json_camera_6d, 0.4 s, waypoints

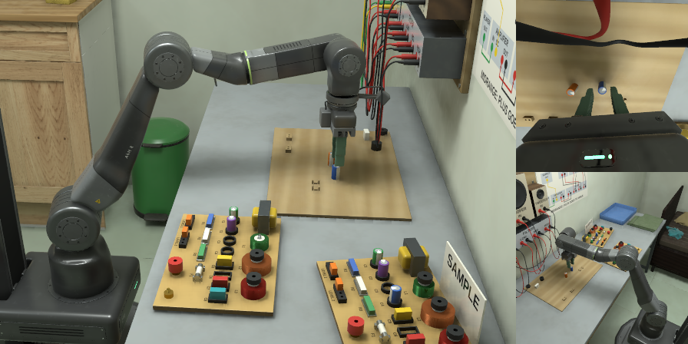R 178 -34 1539, -1 89 46, 5 46 -88, 31. Base. Camera 735, 1 -89 -46
{"arm": {"position": [0.178, -0.034, 1.539], "rotation": [0.999, -0.013, 0.046, 0.047, 0.465, -0.884], "gripper": 0.031}, "base": [0.000, 0.000, 0.000]}

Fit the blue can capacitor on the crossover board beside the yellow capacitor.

{"arm": {"position": [0.177, -0.008, 1.552], "rotation": [0.999, -0.008, 0.039, 0.038, 0.465, -0.885], "gripper": 0.031}, "base": [0.000, 0.000, 0.000]}
